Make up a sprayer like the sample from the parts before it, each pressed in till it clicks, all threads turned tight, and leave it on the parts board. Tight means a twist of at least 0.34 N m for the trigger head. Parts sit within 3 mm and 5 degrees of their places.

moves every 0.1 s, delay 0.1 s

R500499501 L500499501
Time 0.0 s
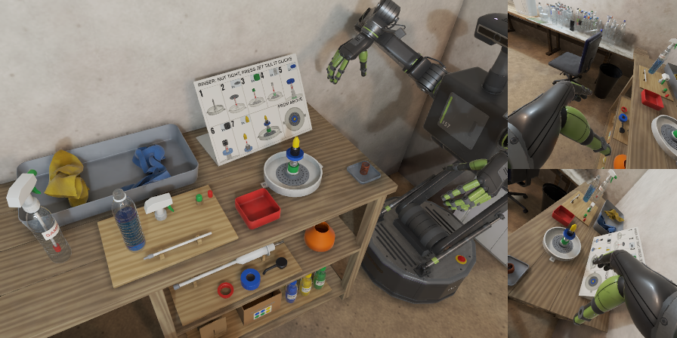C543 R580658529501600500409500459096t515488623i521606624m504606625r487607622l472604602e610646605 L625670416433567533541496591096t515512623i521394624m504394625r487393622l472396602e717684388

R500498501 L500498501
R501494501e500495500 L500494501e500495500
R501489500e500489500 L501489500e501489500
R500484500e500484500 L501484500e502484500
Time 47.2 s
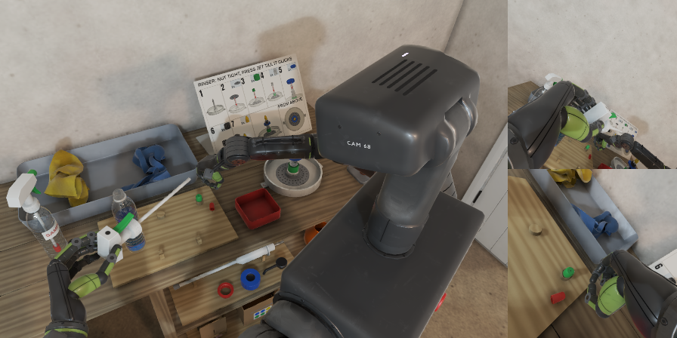C543 R467713453500600500420500561000t517538606i519552608m506543570r490540562l479539557e563659438 L436638343549505587583527451022t519473624i521435626m504437625r487439621l473440609e471665228

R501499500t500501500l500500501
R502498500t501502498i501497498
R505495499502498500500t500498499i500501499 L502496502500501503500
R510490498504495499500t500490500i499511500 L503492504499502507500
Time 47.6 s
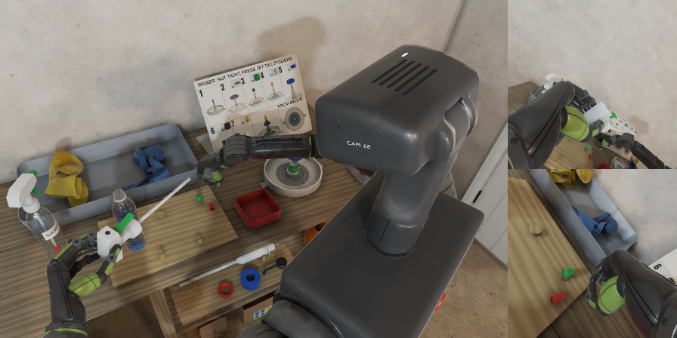C543 R467712453500600500420500560000t517540606i519551608m507544574r490540566l479539560e563659439 L436638343549505587583527451022t519473624i521435626m504437625r487439621l473440609e471665228

R517482496508491498500t499487500i497519501 L504485509498504512500
R523474493512488497500t500486501i498517500 L506479513498506518500
R521473487515484496500t500491501 L507473516498507523500
R516477482517482495500t500495500 L508470518497508526500
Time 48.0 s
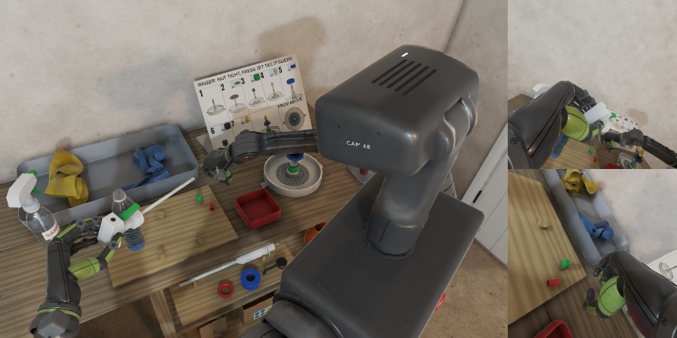C543 R475704452502599515412495548016t517526606i517569608m506544574r490540566l479539559e570656441 L438632347553519583572542445022t519473624i521435626m504437625r487439621l473440609e464662231

R506488479517482495500 L508471518497508525500
R498499478516483495500 L507473516497507524500
R493507477515483495500 L507474515498507523500
R491514476515483495500 L508474516498507523500e474494533
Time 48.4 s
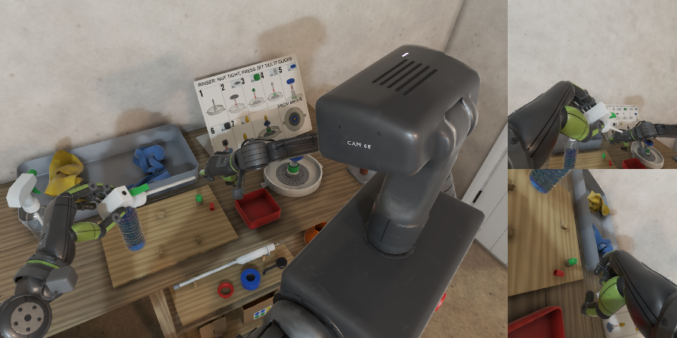C543 R476700444501592539403493521020t517523606i517571607m506544574r490540566l479539559e572653443 L440621355551542575545561435022t519473624i521435626m504437625r487439621l473440609e450652239

R491519476516483495500 L509474517498507523500e474503544
R491522480515484496500 L509471518497507524500e474496547
R492523486513486497500 L510470518497508526500e475485546
R494521494509490498500 L510471517498508525500e479480542
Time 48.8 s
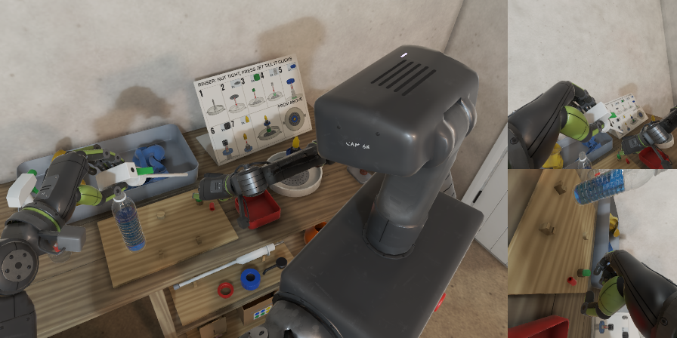C543 R472709435495581558400497496020t517523606i517571607m506544574r490540566l479539559e566657440 L443611362541562567514568428022t519473624i521435626m504437625r487439621l473440609e438649255

R497518500506493499500 L509475515498507521500
R499512504 L507482510499504515500
R501508504 L505489506500502509500
R501502503500500500500 L504494502500501504500
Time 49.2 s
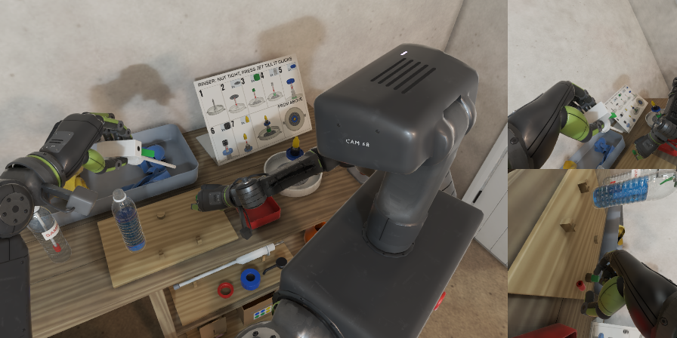C543 R470716436492576564401500487020t517523606i517571607m506544574r490540566l479539559e565660438 L445603368528574562489566426022t519473624i521435626m504437625r487439621l473440609e431641271

R501500501 Lt500469488r501504499
hold
hold
R501502502501500500500
R500505505503499501500
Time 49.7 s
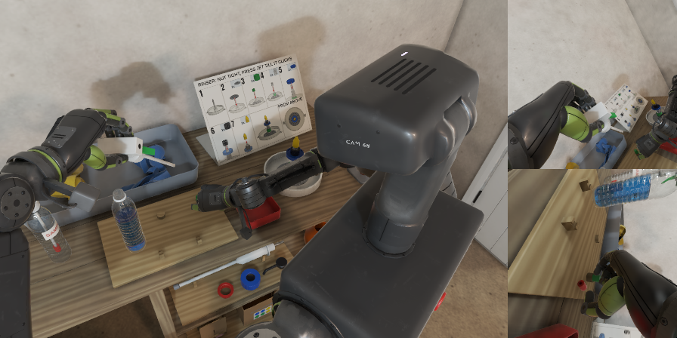C543 R470716436492576564401500487020t517523606i517571607m506544574r490540566l479539559e565661438 L445602368527574561487566426022t519473624i522435626m504437625r488439621l473440609e430639272

R500510508504498501500
R500514511505498501500
R500514511505499501500
R500511509503499500500e497502499
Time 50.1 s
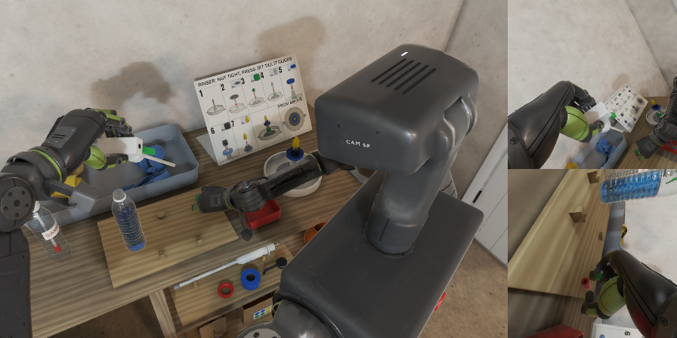C543 R469721440490573568401500485020t517523606i517571607m506544574r490540566l479539559e565663437 L445602368527574561487566426022t519473624i522435626m504437625r488439621l473440609e430639272

R500507506
R500503505
R501500502500500501500
hold
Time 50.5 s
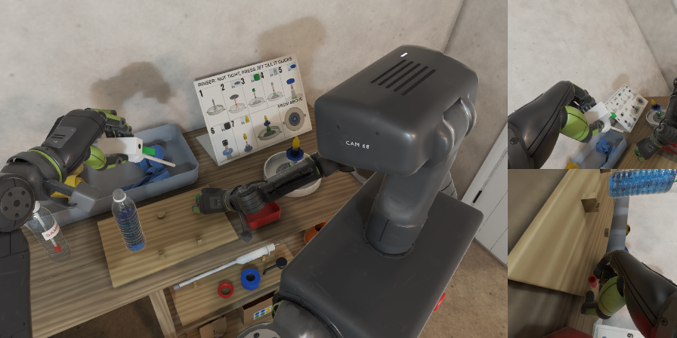C543 R469724443489571570401500484020t516523606i517571607m506544574r490540566l479539559e565663437 L445602368527574561487566426022t519473624i522435626m504437625r488439621l473440609e430640272

hold
Rt501504501i500496501 L501499500
hold
Ri500495500
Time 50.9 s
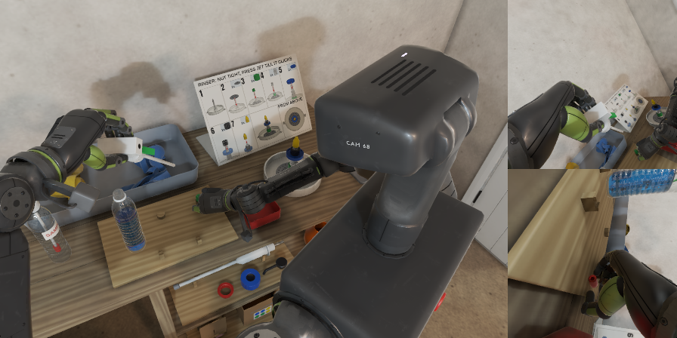C543 R469724443489571570401500484017t516524606i517570608m506544574r490540566l479539559e565663437 L445602368527574561487566426022t519473624i522435626m504437625r488439621l473440609e430640272

Rt501503500i501495500
Ri501495500
Rt501502500i501495500
Rt501503500i501495500
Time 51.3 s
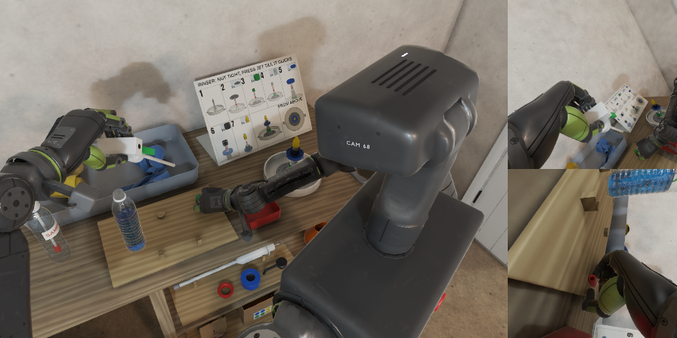C543 R469724443489571570401500484011t517528606i518565608m506544574r490540566l479539559e565663437 L445602368527574561487566426022t519473624i522435626m504437625r488439621l473440609e430640272

Ri501495500
Rt500503500i500495500
Rt500503500i500495500
Rt500504500i500495500
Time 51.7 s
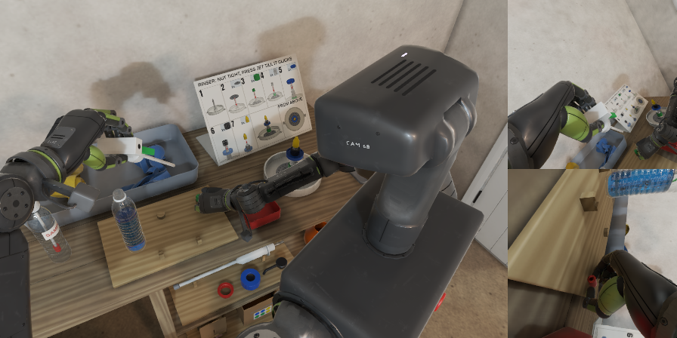C543 R469724443489571570401499484006t517531606i518560608m506544574r490540566l479539559e565663437 L445602368527574561487566426022t519473624i522435626m504437625r488439621l473440609e430640272

Rt500500499i500498499
Rt501503498i501495497m500500498r500500499l500500498
Rt502507496i502492495m500500497r500500497l501500497
Rt502509496m500500497
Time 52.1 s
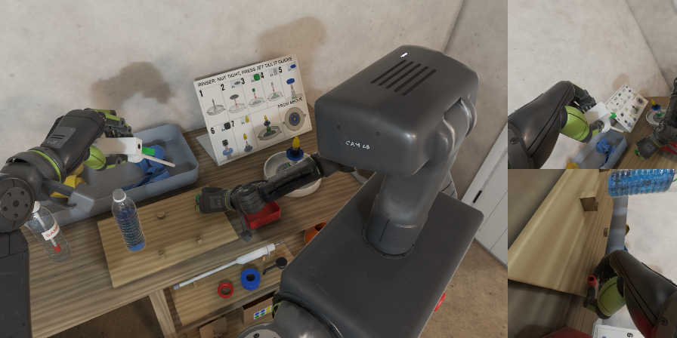C543 R469724443489571570401499484004t517532606i518558607m507544573r490540565l479539558e565663437 L445602368527574561487566426022t519473624i522435626m504437625r488439621l473440609e430640272

R502499500t501508497i502491496m500500497r500500497l501501497
R501497500i501490496m500500497r500500497
R501493500m500500497l500500498
R501489500t500505498i501493497m500500497r499500497l500500498
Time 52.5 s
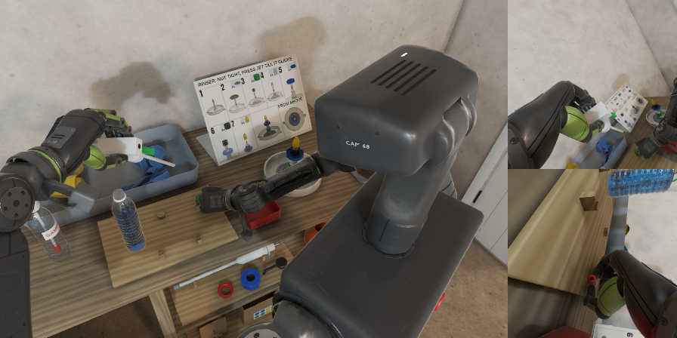C543 R469724443489571570401500484003t518533606i518558608m507544569r491540561l479540555e565663437 L445602368527574561487566426022t519473624i522435626m504437625r488439621l473440609e430640272

R501486500t500502499i501495498m500500497l500500498
R501484500m500500497r500501497l500501498
R501482500m500500497r500501498
R501481500t500503498m500501498l500501499
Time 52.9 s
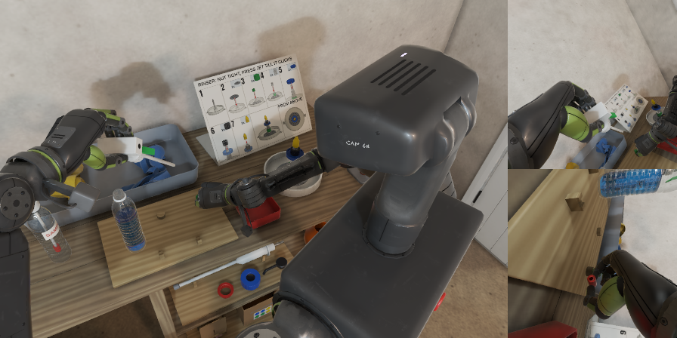C543 R469718443489571570401500484003t518533607i518558609m507544565r490541558l479540553e566661438 L445602368527574561487566426022t519473624i522435626m504437625r488439621l473440609e430640272

R501484500
R501489500i501495497r500502499l500501499
R501493500
hold
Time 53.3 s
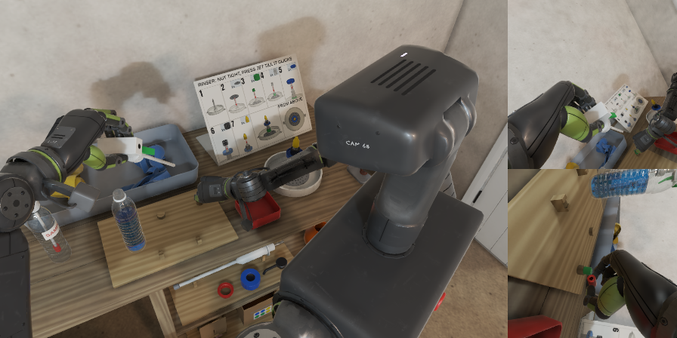C543 R469712443489571570401500484003t518533607i518558608m507545564r490542557l478541552e566658440 L445602368527574561487566426022t519473624i522435626m504437625r488439621l473440609e430640272

hold
hold
R500494496498500500500 L509497498499500503500
R499487492496501499500 L518495497498499507500
R498476487492502499500e494486505 L533492494497498512500r501505498
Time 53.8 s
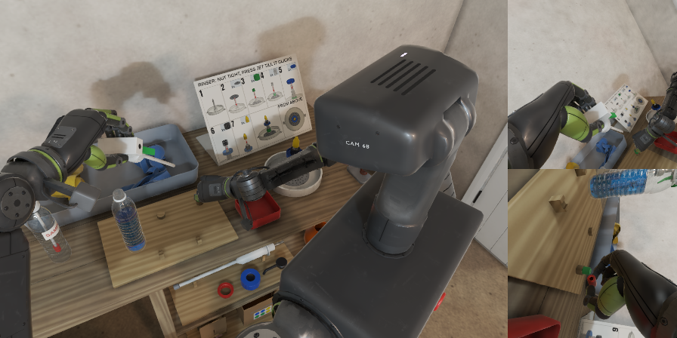C543 R469711443489572569401500484003t518533606i518558608m507545564r490543557l478541551e566658440 L446602368526575561486565425022t519473624i522435626m504437625r488439621l473440609e430639272

R497467481487502499500e492480507 L545490491496498516500
R496457476483502498500i501494497 L551488490495497519500
R495453473479503498500 L549489491495497519500
R494450471477503498500t500504498i501493497m500500499 L537491493496498514500
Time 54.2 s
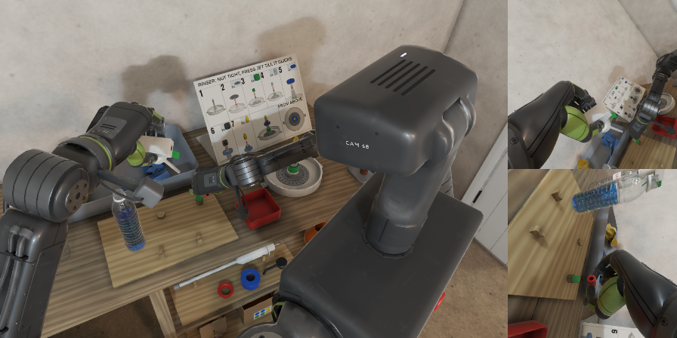C543 R467699435492583556401499487003t518533606i518558608m507545564r490543557l478541551e563650442 L462599365506582556476556421022t519473624i522435626m504437625r489439621l473440609e428628274

R493451469476503497500t500505497i501492496 L524494495497499508500
R493452467476503497500t500506497r499500499 L511497498499500504500
R493454466476503497500t500507496i502491495e482481499 L504499499
R494457467478503498500t500504498i501494497
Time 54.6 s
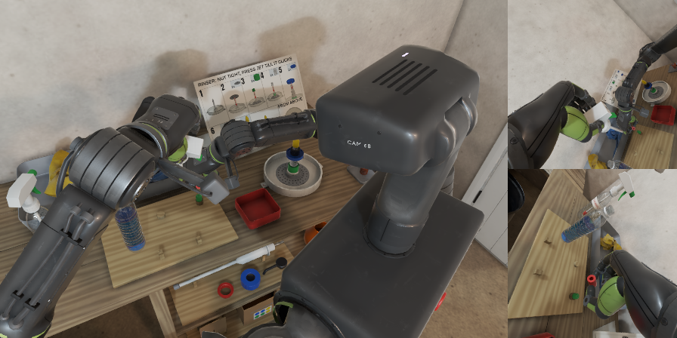C543 R465679420497597525400499492003t518533606i518558608m507545563r490543556l478541551e557642443 L473597363492585553470548418022t519473624i522435626m504437625r489439621l473440609e428618280

R495460468481503498500t500505497i501493496
R498468474485502498500t500502498i501495497
R499475480490501499500
R501484488
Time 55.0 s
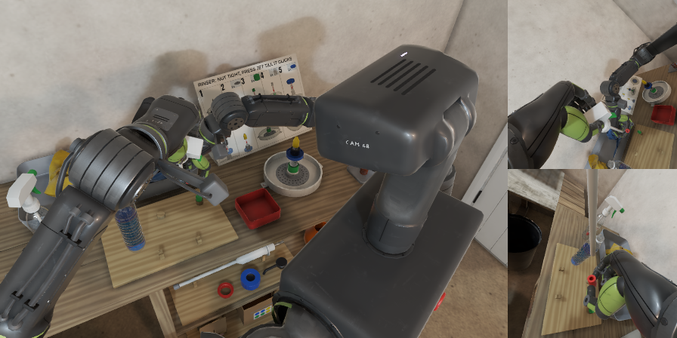C543 R462662406501600497400501495003t518533606i518558608m507545563r489543556l478542551e550636442 L473597363492585553469548418022t519473624i522435626m504437625r489439621l473440609e428618280

R502491494t500502499
hold
hold
R501499500
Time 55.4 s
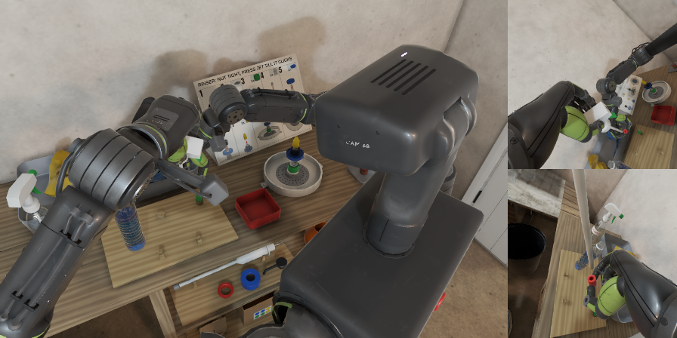C543 R462658403502600493400501496003t518533606i518558608m507545563r489543556l478542551e548634442 L473597363492585553469548418022t519473624i522435626m504437625r489439621l473440609e428619280

hold
R501498500499500500500
R500497499497499501500
R499496497495498502500
R499494496493497504500
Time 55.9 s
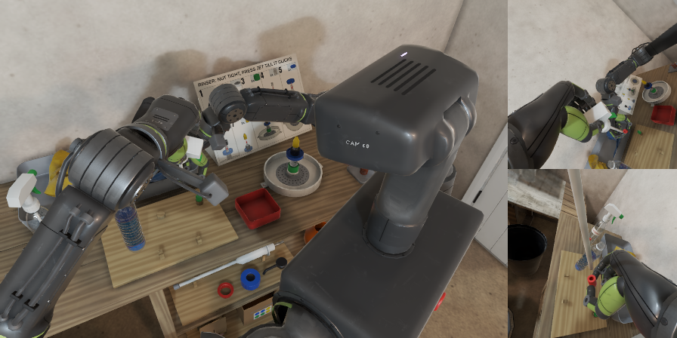C543 R462658402501600491400501495003t518533606i518558608m507545563r489543556l478542551e548635442 L473597363492585553469548418022t519473624i522435626m504437625r489439621l473440609e428619280

R498491494492496505500
R499490493493497504500
R501490493495498502500
R502490494
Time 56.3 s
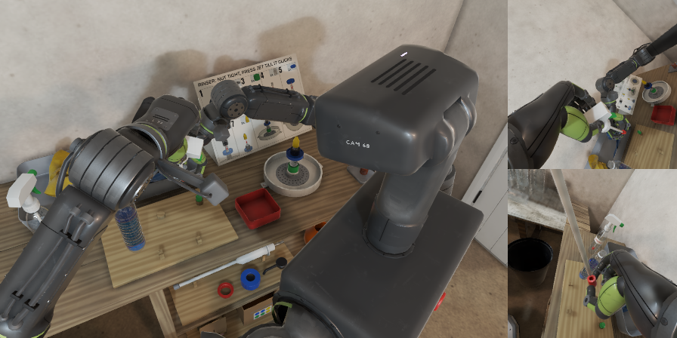C543 R461654400497598481401495491003t518533606i518558608m507545563r489543556l478542551e549637442 L473597363492585553469548418022t519473624i522435626m504437625r489439621l473440609e428619280

R502491494
R502494496
R502496497
R501497499
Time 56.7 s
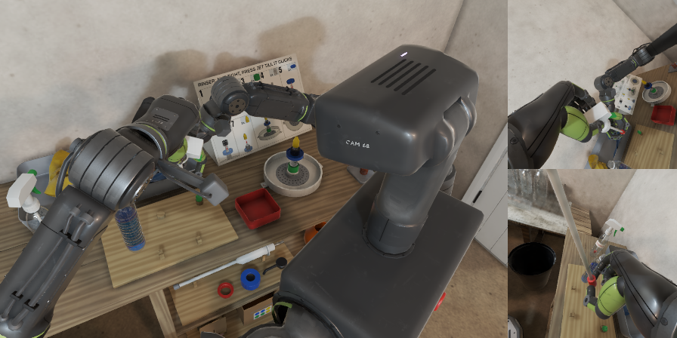C543 R461651397496598479401494490003t518533606i518558608m507545563r489543556l478542551e549636441 L473597363492585553469548418022t519473624i522435626m504437625r489439621l473440609e428619280

hold
hold
hold
Rt499505497i501492496m500500501r500500501
R502499499t500507496i502491495
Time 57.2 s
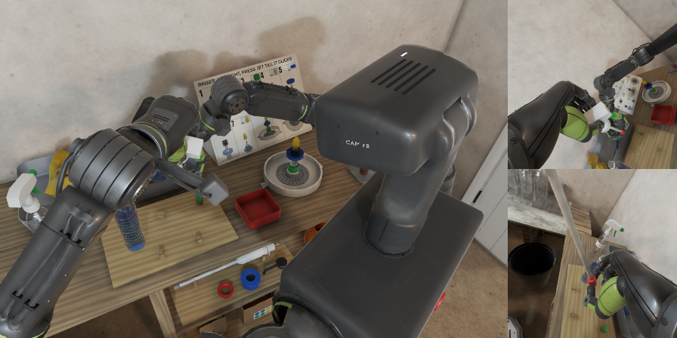C543 R461651397496598479401494490003t518533606i518558608m507545563r489543556l478542551e548636441 L473597363492585553469548418022t519473624i522435626m504437625r489439621l473440609e428619280

R502497498r500501500
R502495498t501507497i502490495m500500499
R502494497
R502495497 L501500500
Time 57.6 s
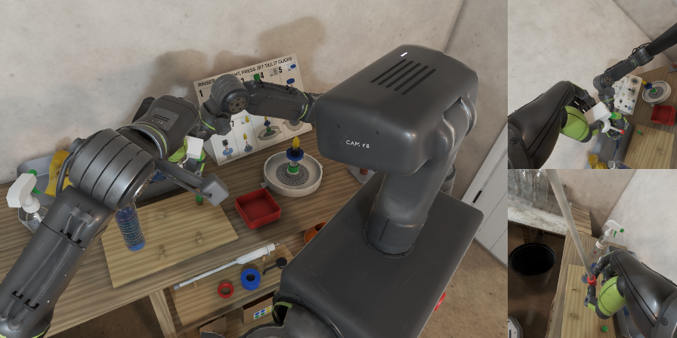C543 R461650397496598479401494490003t517533606i519558608m507545563r490543556l478542551e548635441 L473597363492585553469548418022t519473624i522435626m504437625r489439621l473440609e428619280

R502495497t501508496i502489494 L501501501
R502495497t501510495i502487493 L501502502
R502494496t502512493i503486491 L501503502
R501493496t503514492i503484489
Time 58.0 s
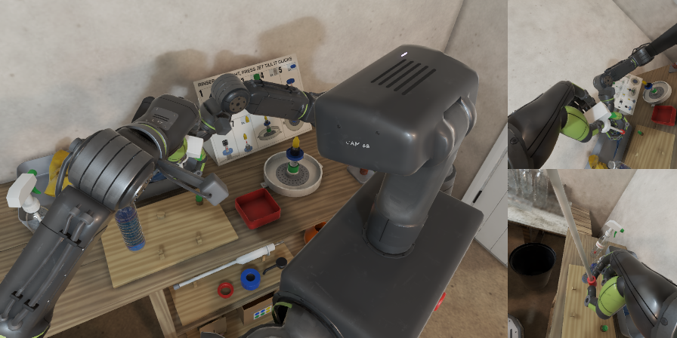C543 R462649396497598479401494490003t516533607i518558609m507545563r490543556l478542551e548635441 L473597363492584553469549418022t519473624i522435626m504437625r489439621l473440609e428619280

Rt503516491i504483488
Rt504517490i505481486 L501504502
Rr500500499
hold
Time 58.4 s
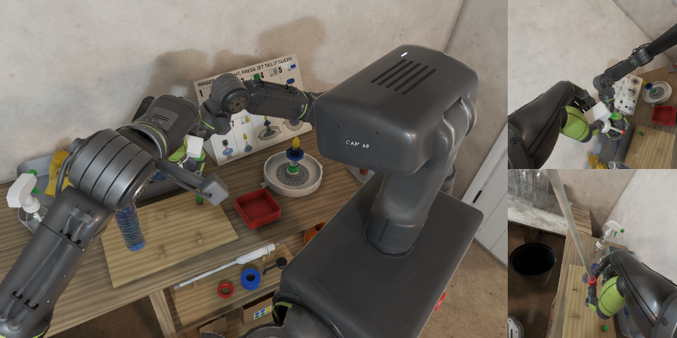C543 R461649396497598479401495490003t516534606i518558609m507545563r490543556l478542551e548635441 L473597363492584553469549418022t519473624i522435626m504437624r489439621l473440609e428618280

hold
R502495498 L501503501
R501497500 L501502501
R501499501 L501501500
R500501502 L501500500
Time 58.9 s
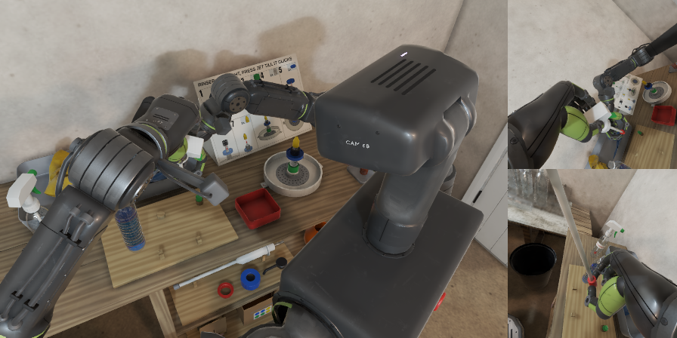C543 R462649396497598479401494490003t516533606i518558609m507545563r490543556l478541551e548635441 L473597363492584553469549418022t519473624i522435626m504437625r489439621l473440609e428618280

R500503503
R501505503t503515492i504483488
R501504502t502511495i503487492m500501499l500501499
Rt501507497i502491494
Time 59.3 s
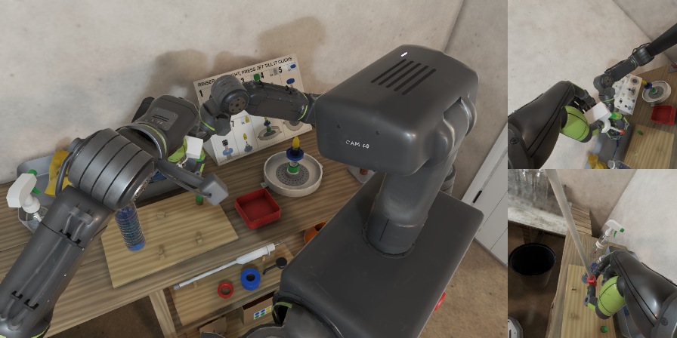C543 R461651397496598479401494490002t517534606i518557608m507545563r490543556l478541551e548636441 L472597363492585553469548418022t519473624i522435626m504437625r489439621l473440609e428619280

R501499500
Ri502490494
Rm500500501
hold
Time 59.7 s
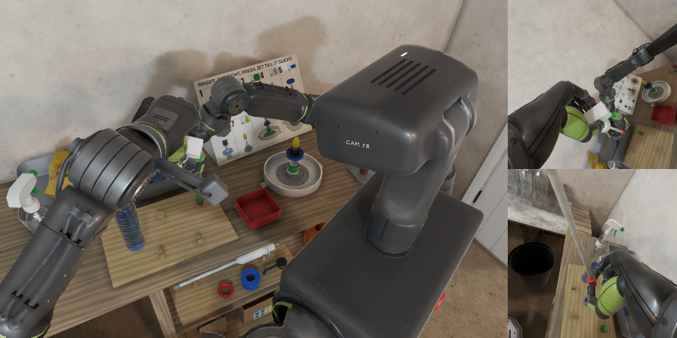C543 R461651397496598479401494490003t518533606i518558608m507546562r490543556l478542550e548636441 L473597363492585553469548418022t519473624i522435626m504437625r489439621l473440609e428619280

R502498500
R502496498
R502494497
R502493496 L502500500
R502494496 L501502501t499469488m500508497r500503499
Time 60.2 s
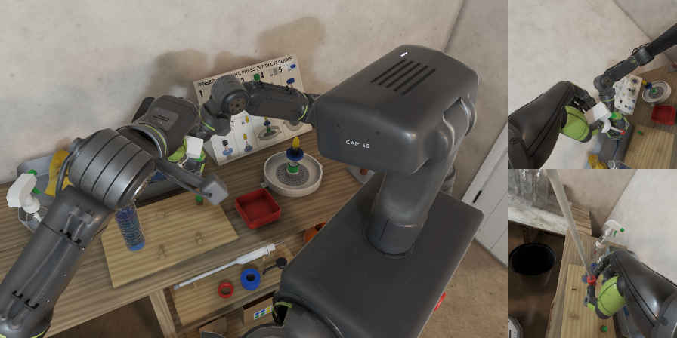C543 R461650397496598479401494490003t518533606i518558608m507546563r490543556l478542550e548636441 L473597363492585553469548418022t519473624i522435626m504437625r489439621l473440609e428619280

R502494496 L501503502
R502493496t501509495i502488492l501499501 L501503502
R502491495t502511494i503486491 L501504502
R502491495t503513493i504484489 L501505503
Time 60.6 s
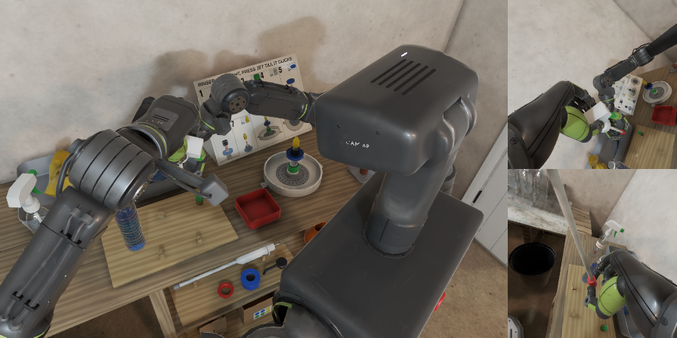C543 R462649396497598479401495490004t516533607i518558609m507546563r490543556l478542550e548635441 L473597363492584553469549418022t519473624i521435626m504437625r488439621l473440609e428619280

R502491495t503515492i504483488
Rt504517490i505482486e500493501
Rt504518490i505481485
hold
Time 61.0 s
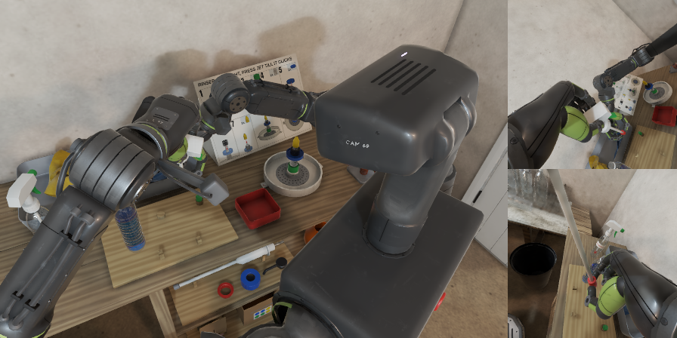C543 R462649396497598479401495490003t516533607i518558609m507546563r490543556l478542551e548634441 L473597363492584554469549419022t519473624i521435626m504437625r488439621l473440609e428619280

L500506502
R501494498 L500505502
R500496499 L501504501
R500499500 L501502501
R500501501 L501500500
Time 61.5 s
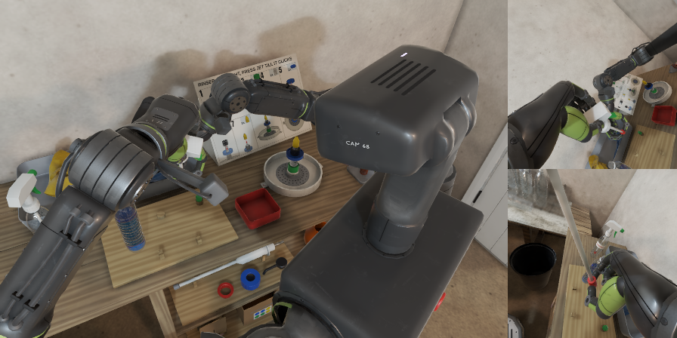C543 R462649396497598479401494490003t516533607i518558609m507546563r490543556l478542551e548634442 L473597363492584553469549418022t519473624i521435626m504437625r488439621l473440609e428619280

R501502503 L502500499
R501503503 L502499499
R501503502t502513494i503485490
hold
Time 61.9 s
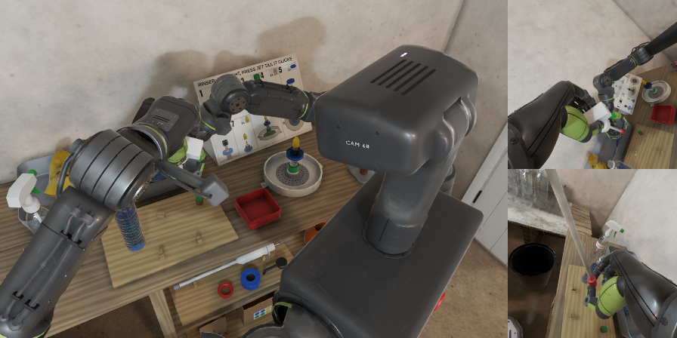C543 R461650397496598479401494490003t517534606i518557608m507546563r490543556l478542551e548635442 L473597363492585553469548418022t518473624i521435626m503437625r488439621l473440609e428619280

Rt502515493i503484489
Rt502517491i503482487
hold
R502500500
R502498499t502513494i502486491
Rt501505498i501495497
